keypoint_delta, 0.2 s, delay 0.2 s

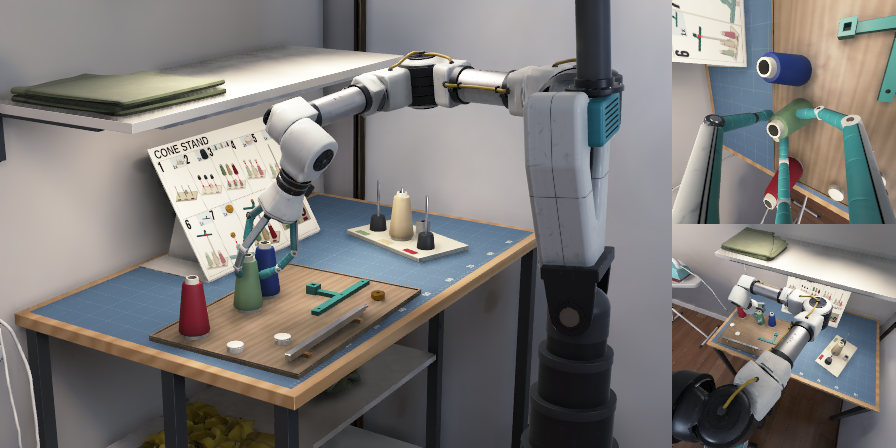R -168 680 1911, -42 87 27, 40 45 -80, 39, tips 0 -25 199, 24 14 199, -22 12 199. Camera 772, 0 30 96, 100 0 0

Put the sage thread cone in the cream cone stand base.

R510457495507508487494493513t500514496i483491495m515491495
